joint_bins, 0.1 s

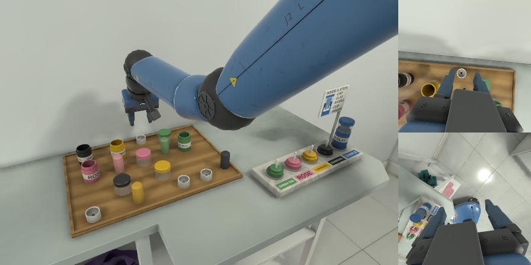R joints 0 38 77 0 -115 10, 637 -213 205, 0 0 -100, -17 -99 0, 94. L joints 41 37 55 7 -65 -15, 604 631 98, 42 21 -88, 45 -89 0, 45. Torso joints 764. Base. Camera -103 397 475, 86 6 -51, 8 -100 1

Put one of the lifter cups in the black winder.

128 128 128 128 128 128 255 128 128 126 128 131 129 123 128 128 128 128
